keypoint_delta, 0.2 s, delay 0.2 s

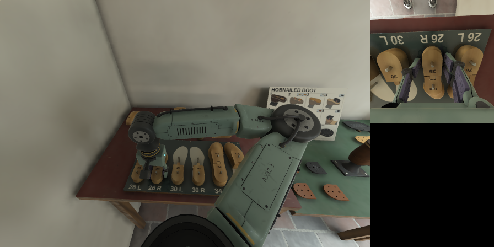R -112 478 254, 0 100 0, -100 0 8, 53. Base. Camera 1352, 0 65 76, 100 0 0

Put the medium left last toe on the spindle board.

R503468509513499499487499500 B500500500
